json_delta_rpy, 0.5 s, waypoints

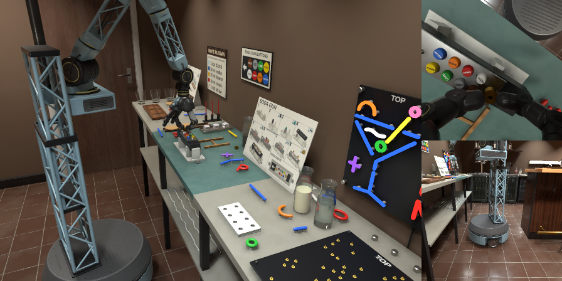R 473 -261 1013, 1 0 -100, -29 96 0, 14, tips 0 -21 158, 30 119 162, 0 16 160, -30 119 162. Base. Camera -292 -1566 1554, 54 76 -37, 81 -58 0

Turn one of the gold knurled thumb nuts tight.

{"arm": {"position": {"x": 2.8, "y": -0.3, "z": -0.3}, "rotation": {"roll": 0.1, "pitch": 0.3, "yaw": -63.7}, "grip": 0.00, "thumb": {"thumb_x": 0.0, "thumb_y": 7.3, "thumb_z": -4.1}, "index": {"index_x": 0.0, "index_y": -15.0, "index_z": 10.1}, "middle": {"middle_x": 0.0, "middle_y": -11.2, "middle_z": -5.7}, "ring": {"ring_x": 0.0, "ring_y": -15.4, "ring_z": 10.5}}}
